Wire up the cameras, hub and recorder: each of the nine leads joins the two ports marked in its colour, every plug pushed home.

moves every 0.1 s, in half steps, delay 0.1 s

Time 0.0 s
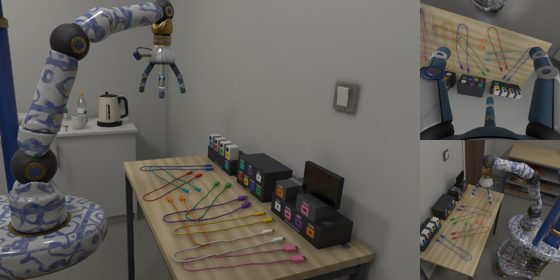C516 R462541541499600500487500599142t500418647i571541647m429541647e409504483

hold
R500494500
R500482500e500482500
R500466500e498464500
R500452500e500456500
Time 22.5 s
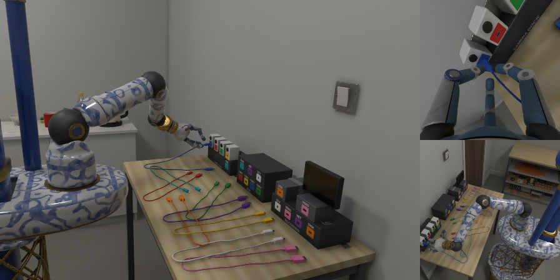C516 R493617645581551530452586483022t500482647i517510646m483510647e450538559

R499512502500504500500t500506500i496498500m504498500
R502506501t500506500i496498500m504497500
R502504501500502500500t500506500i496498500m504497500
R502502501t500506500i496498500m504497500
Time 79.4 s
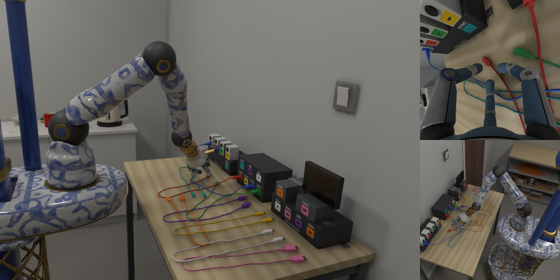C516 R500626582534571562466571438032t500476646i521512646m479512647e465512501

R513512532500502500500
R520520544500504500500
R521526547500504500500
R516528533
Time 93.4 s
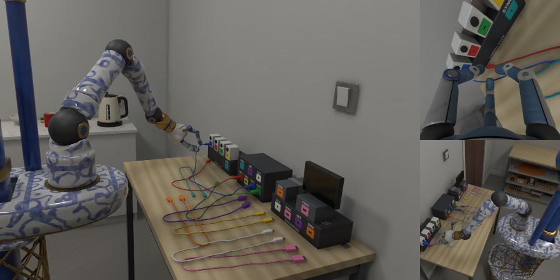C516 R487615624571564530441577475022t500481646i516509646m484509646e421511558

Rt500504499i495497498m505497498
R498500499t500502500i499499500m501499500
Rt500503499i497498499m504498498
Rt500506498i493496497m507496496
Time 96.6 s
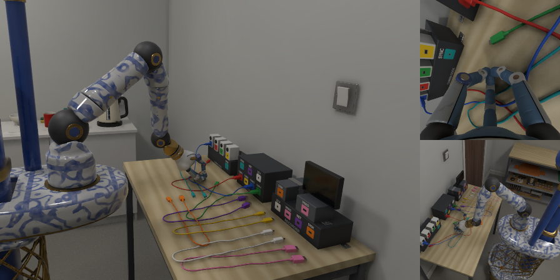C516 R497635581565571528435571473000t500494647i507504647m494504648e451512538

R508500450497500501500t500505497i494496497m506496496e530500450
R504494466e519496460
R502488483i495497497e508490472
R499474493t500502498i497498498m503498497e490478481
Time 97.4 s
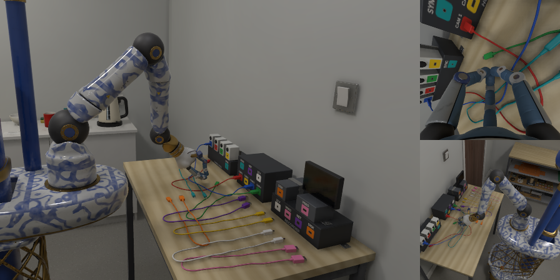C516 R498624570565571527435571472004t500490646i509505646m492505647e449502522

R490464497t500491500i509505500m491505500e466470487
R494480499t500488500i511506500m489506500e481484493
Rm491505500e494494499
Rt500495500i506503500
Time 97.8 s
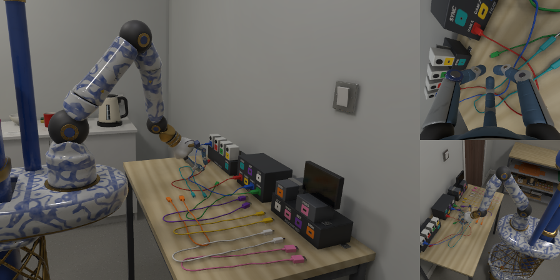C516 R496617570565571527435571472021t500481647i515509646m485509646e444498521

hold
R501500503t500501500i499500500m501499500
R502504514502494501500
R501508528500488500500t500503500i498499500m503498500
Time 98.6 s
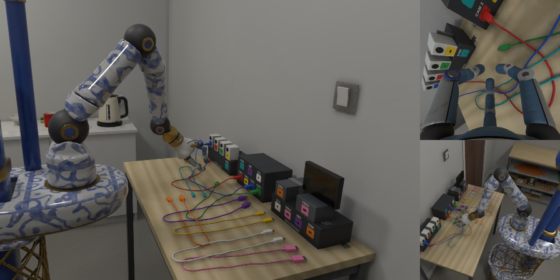C516 R496620579561571536439570464023t500481647i517510646m483510647e448501523

R502516566500472500500
R502516564502474501500t500505500m504498500
R498522560502478501500t500505500i496498500m504497500
R494528551500486500500t500505500i496498500m504497500
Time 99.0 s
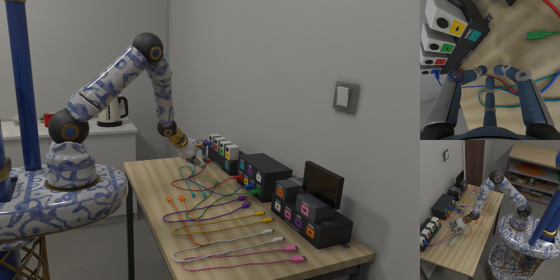C516 R496623594552571547447570452015t500486647i514508646m487508647e453507526

R489534542501492498500i496498500m504498500e514534534
R491538531t500501499i498499499m502499499
R493534517t500504498i494497497m506497497
R497526505t500501500i499499500m501499500
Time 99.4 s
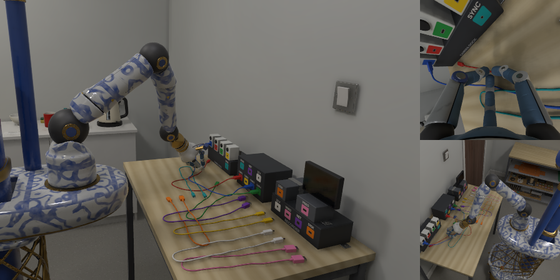C516 R494631604549571551451571449006t500490646i510506646m491505647e457514533

R497518501t500503499i496497498m504497498
R500512500t500506497i493496496m507496496
Rt500499501i500500501m499501501
Rt500498501
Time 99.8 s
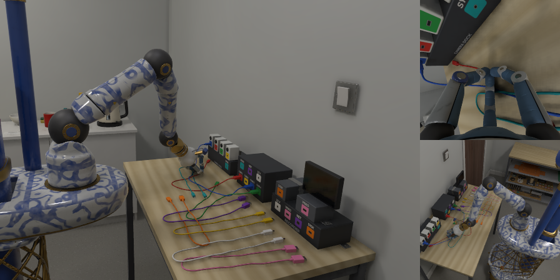C516 R494635605549571551451571449000t500492645i507504645m493504645e459518534

Ri502501502
Ri502501502m499501501
Rm499501501
R500502500
R500504496i501502501
R503504486
R508504472m499503501
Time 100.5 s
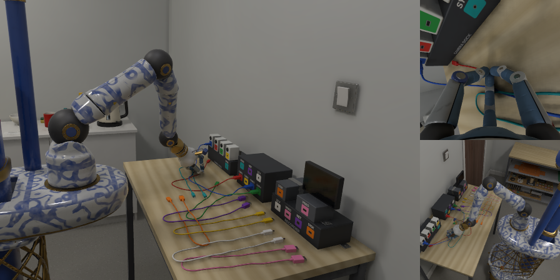C516 R494635604549570551451571449003t500490647i508504647m491503647e459518534

R510504460
R512504452
R513504450i502504501m500505500
R513504448
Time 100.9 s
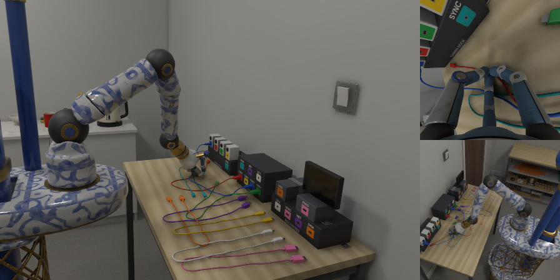C516 R496635597549570551451571449003t500490647i508503646m491502647e462518528

R513504448i503505501
R513504448i503505502m501506501
R513504450
R511504449i503505502m501507501e505494469
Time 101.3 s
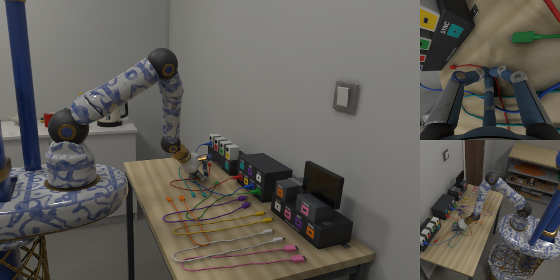C516 R499635585549570551451571450003t500490647i508504646m491503646e465517517

R513504450m501507502e504494471
R512504456i504505503e506498467
R507500470i504505503m501507502
R504494484i504505503
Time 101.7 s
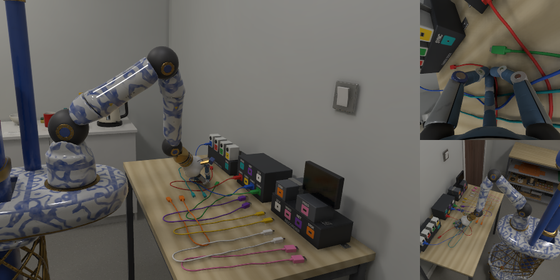C516 R501635577550570552451571450003t500490647i508504646m491503646e466516512

R501482494499500502500i503505502
R498472499499494502500t500497500i505505501m497506501
R494462508499480502500t500496500i503500499m496500499
R487454516499468502500t500498500i500497498m497497499
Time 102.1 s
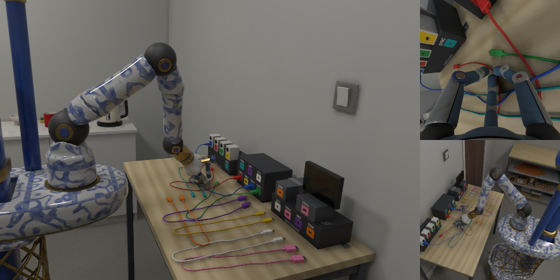C516 R501631575548571552452571448010t500490647i511509648m492510648e464512509

R484450521500458500500t500494500i503499499m494498499
R482452522500452500500t500497500i501499499m497499500
R486460518500458500500t500492500i506503500m493503500
R491470513500470500500t500492500i507504500m492504500
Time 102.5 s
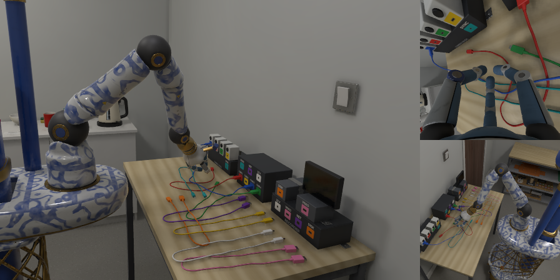C516 R497621580531571563469571436016t500484647i514508647m487508647e462508497

R495484509
hold
R500500500502498501500
hold
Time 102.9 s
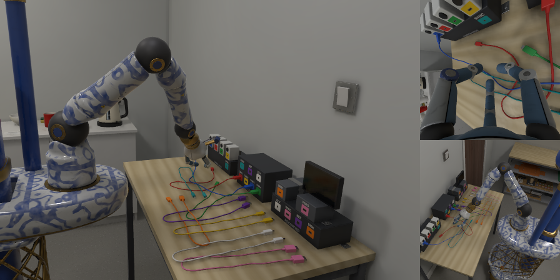C516 R496617581523571567478571433031t500476647i520511647m480512647e463510490

hold
R505500516t500502500i498499500m502499500
R513500532t500503499i495497498m505497498
R521500547t500502500i498499500m502499500
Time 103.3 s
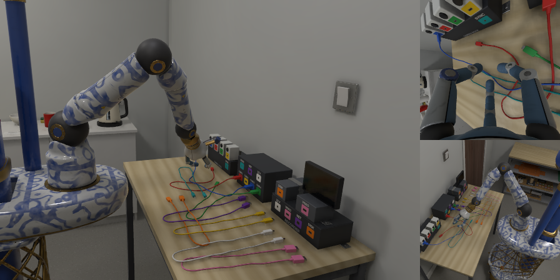C516 R497617584522570567478571433031t500477647i520511647m479512647e464511491

R527498557t500504500i496498500m504498500
R529496565i497498501m503498501
R529498565t500504500i496498500m504498500
R529500565t500504500i495497500m504497500
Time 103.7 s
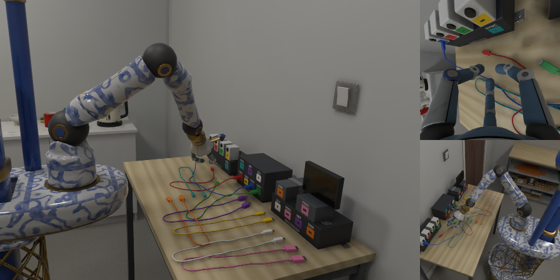C516 R502617594522571567478571433023t500480646i517510647m483510647e466514499

R528502560t500504500i495497500m505497500
R519512541t500504500i495497500
R510522523t500504500i495497500m505497500
R506532510t500504500i495497500m505497500
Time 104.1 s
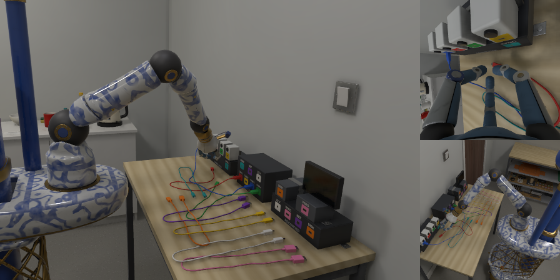C516 R507618607522571567477570433012t500485646i511506647m488507647e469519509

R501538503t500504500i495497500m505497500
R500538500t500504500i495497499m505497499
R500538500t500505500m505497499
R500538500t500505500
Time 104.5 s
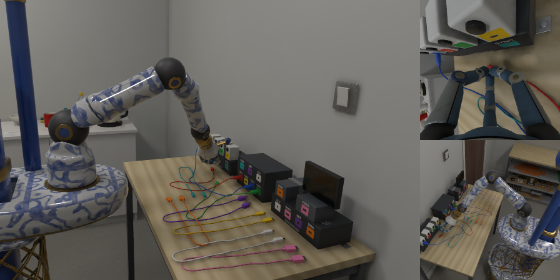C516 R508626608522571567478571433002t500490646i507503647m492504647e471524512

R499538497t500505500
R499528497t500503498i494497497m505497497
R500520500t500504497i492496496m507496496
R500514500t500506497i491495496m509495496
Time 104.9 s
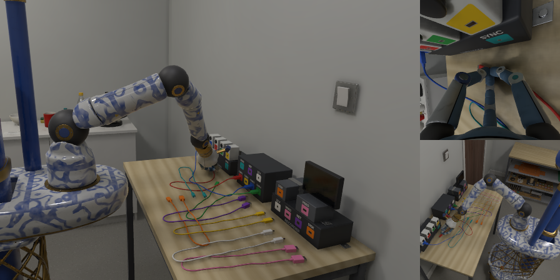C516 R508634608522571567477571433000t500492648i507504648m493504648e474529513

R498508499t500506497m508496496
R490508493
R480506483
R468506470i491498496
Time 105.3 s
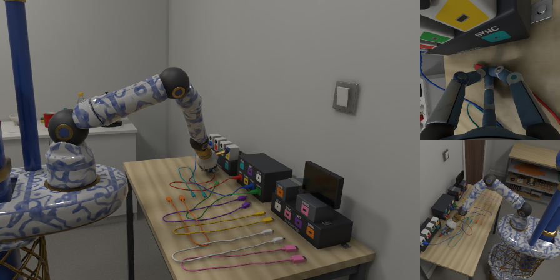C516 R507635607523570567478571433000t500490648i506500647m494501647e474530513

R463506463
R464504465
R468504470
R481496481
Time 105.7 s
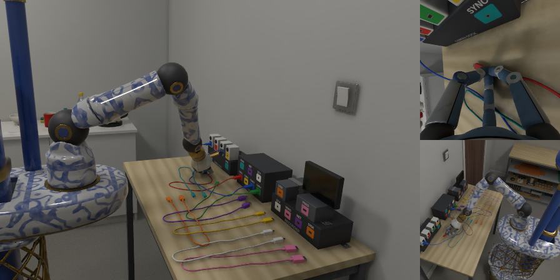C516 R501635601523570568478571433000t500490648i506500647m494500647e473526509

R489486490
R494470495t500505497i494499496m505499497
R497456494t500502499i498501498m502501499
R497444489t500495499i506505499m494505499
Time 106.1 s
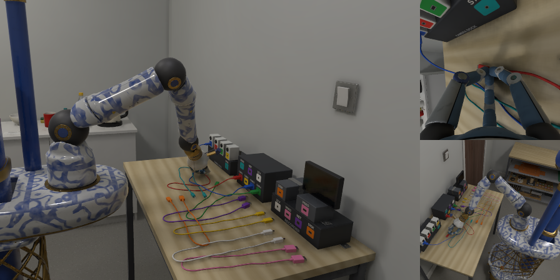C516 R498632598522571567478571433000t500491647i506502648m494502647e471522507

R496440487t500499499i502502499m498502499
R496450487t500494500i506504500m494504500
R496464491t500491500i509505500m491505500
R498482495t500487500i512507500m489507500
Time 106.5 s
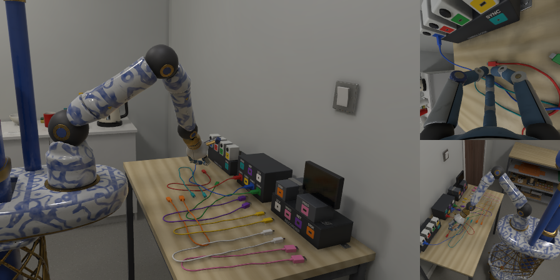C516 R497620595522571567478571433006t500488646i509505646m490505646e466514502

Rm491505500
hold
hold
R504504500500490500500
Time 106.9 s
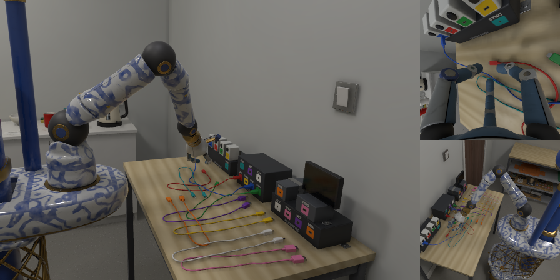C516 R497618595522571567478571433031t500476646i520512646m480512647e465512501

R509510500499476502500
R515518501499456502500
R524520501499440502500
R531524501500434500500
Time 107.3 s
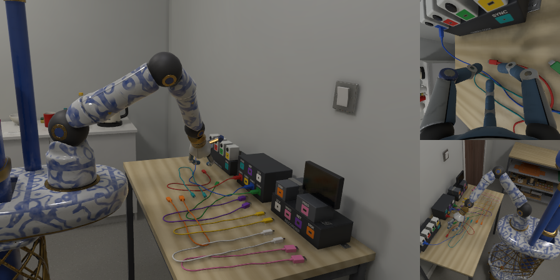C516 R498620595509571570490570429033t500476646i521512647m479512647e472523492

R530526498502436501500
R522524498502450501500e527610500
R512518499502468501500
R504510500500484500500
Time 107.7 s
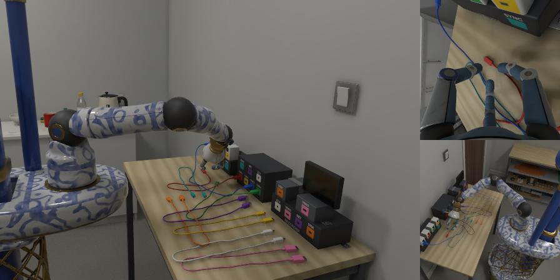C516 R504625594477571567523571433033t500476646i521512647m479512647e482554486

hold
hold
hold
R496500503500512500500i499499500m501499500
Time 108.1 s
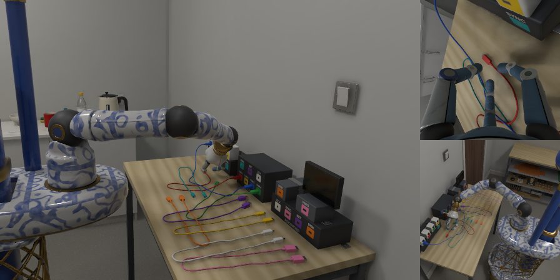C516 R504626594474571566526571434033t500476646i521512647m479512647e482555486

R495504504500526500500t500503499i495497498m505497498
R492506507500542500500t500501500i498499500m502499500
R490508511500554500500t500507500i494497500m506497500
R490506511500556500500t500508501i495497501m503499501
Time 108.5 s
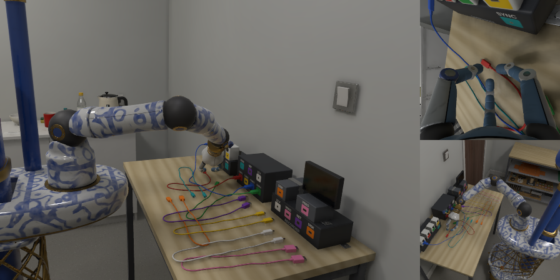C516 R503628596494571570506570429027t500478646i518510646m482510646e480543486

R490506511501556498500t500502499i496498498m504498498
R492506511501556498500t500501500i499499500m501499500
R494506511501552498500t500504500i496498500m504498500
R499514506499534497500t500503501i498499501m502499501
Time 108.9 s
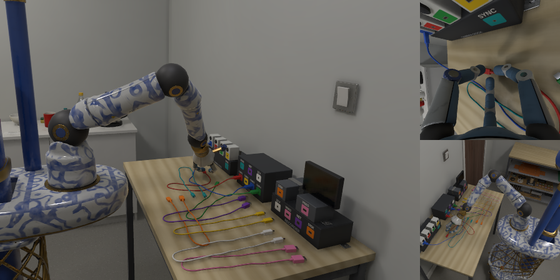C516 R502629599518571568480571432019t500482646i514508646m485508646e474527500

R501524503499518497500t500504500i497498500m503498500
R501526503t500505500i496498500m504498500
R497520501i496498500m504498500
R498514499t500504500i496498500m504498500
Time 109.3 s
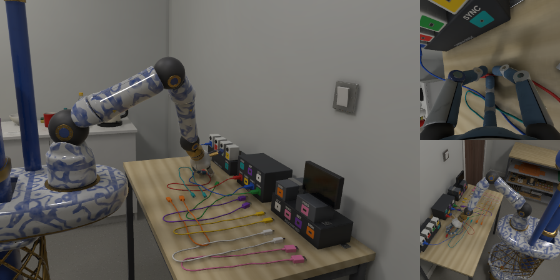C516 R502634599527571565472571435009t500488646i511506646m489506646e471523512

R497510496t500505500i496498500m504499500
R490506488t500505500i496500501m504500501
R481506476t500505500i496500501m505501501
R472504467t500507499i495501500m505501500
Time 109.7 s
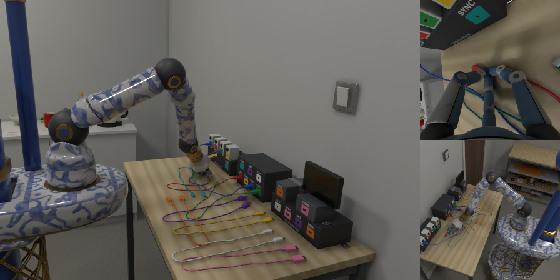C516 R500635597528570566473571435001t500491648i508501646m492501646e471524511

R470504466t500508499i494500500m506500500
R479498475t500509498i493500500m507500500
R489488487t500501497i499504499m501504499
R494474495t500497497i503506498m497506498
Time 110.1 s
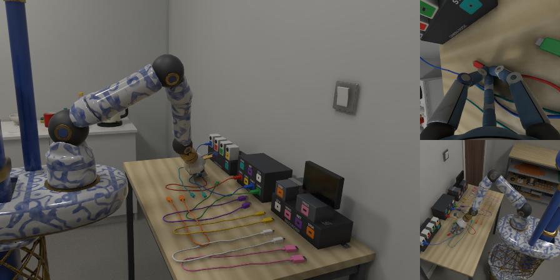C516 R496634591528570566473571435000t500492650i507502649m493502649e470521508

R497458494t500503497i497501497m503501497
R495444488t500499499i501502498m499502498
R491438486t500498500i502501500m498501500
R495448488t500491500i508503500m492503500
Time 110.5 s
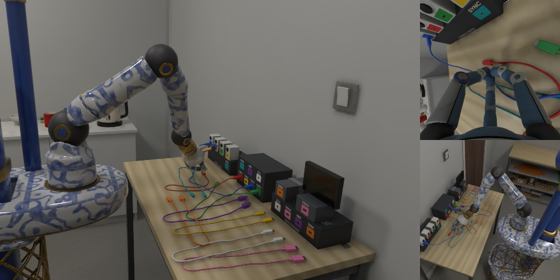C516 R495624589528571565473571435002t500492647i508505646m493505646e466514504

R497464492t500486500i512506501m488506501
R498480495t500487500i511506500m488506500
hold
Rm496502500
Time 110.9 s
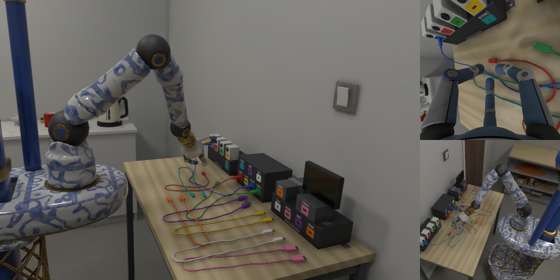C516 R494617588527571565473571435027t500478647i518511647m482511646e461508500

Ri502501500
hold
R504504502499490502500
R510510503499478502500
R519518503499458502500
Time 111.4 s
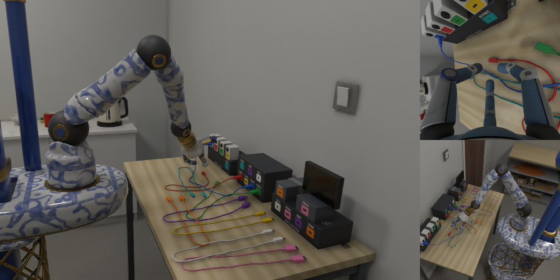C516 R494618588525571566474570434032t500476647i521512646m479512646e462509498

R525524504499442502500
R533526501500434500500
R533526501502436501500
R524522501504452502500
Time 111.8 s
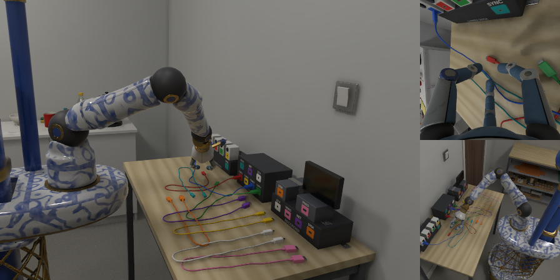C516 R499622589499572570501570428032t500476647i521512646m479512646e476533481

R513518500502470501500
R504510500500484500500
hold
R499500502
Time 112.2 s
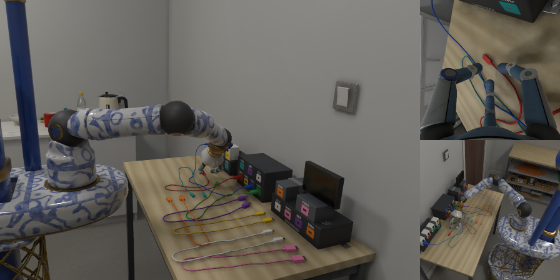C516 R502626588480571568519571432032t500476647i521512646m479512646e480551479

hold
hold
hold
R496504516e503506511
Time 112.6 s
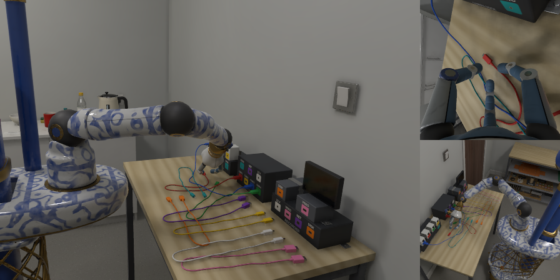C516 R502626589480571568520571432032t500476647i521512646m479512646e480551479

R490510533e506508523
R485518546500502500500e508510536
R483524550
R488528536
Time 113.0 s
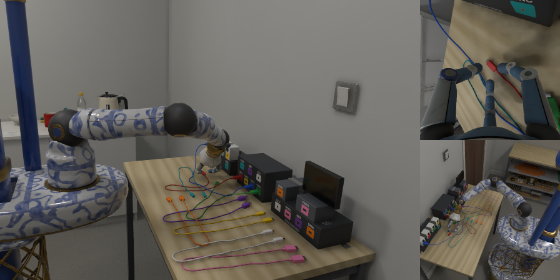C516 R500629596480571568519571432032t500476647i521512646m479512646e481553484

R496526516
R500518504
R497514501
Rm500503501
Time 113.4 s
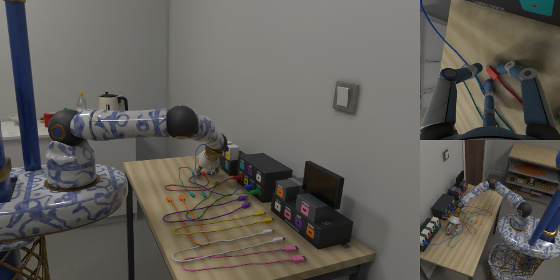C516 R499633600481571568519571432030t500476647i520509645m479509646e482555488

Ri501505502m499505502
Ri502506502m498507502
Ri502507503
R499508502t500503500i499505502m501505502
Rt500509500i494501502m506501502
R498510499500498500500t500512500i491498502m510498502
Rt500509500i492499501m508499501
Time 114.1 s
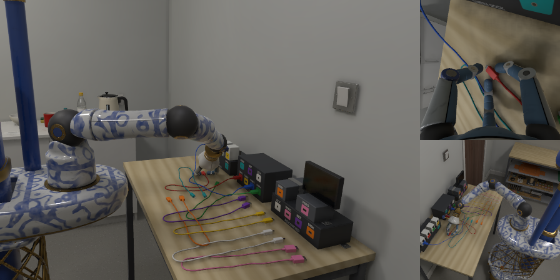C516 R499634600481571568519571432025t500479647i519507646m481507646e482555488

R499508502t500505498i494501498m506501498
R499508502t500507496i489499495m510499495
Rt500511494i484496491m516496491
hold
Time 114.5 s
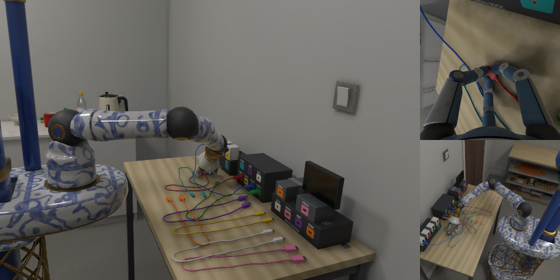C516 R499635600481571568519571432009t500489645i513503645m487502645e483556488

hold
R497500501t500504497
R497492501
R498478499t500503498
